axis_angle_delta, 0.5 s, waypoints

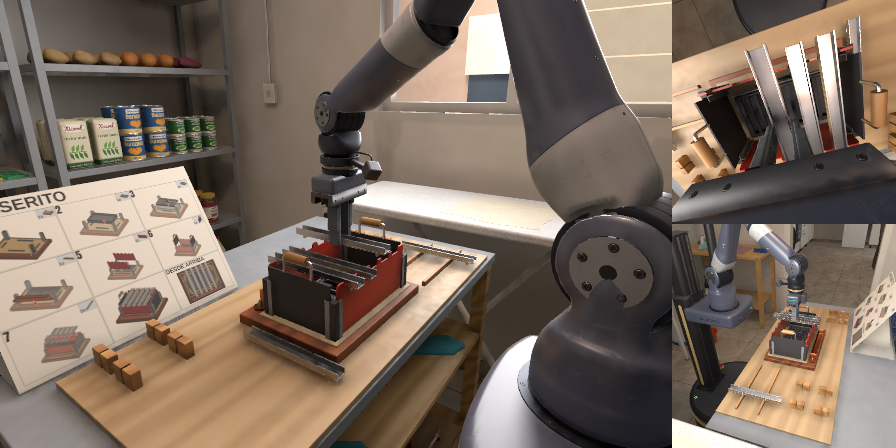R 494 -121 166, 0 0 -100, -1 100 0, 22. Base. Camera 77 462 427, 56 -77 -31, -81 -59 -1

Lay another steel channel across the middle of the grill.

position: 0.2 0.1 -2.7; rotation: -0.74 0.22 -0.64 1.2; gripper: 0.0
base: 0.0 0.0 0.0
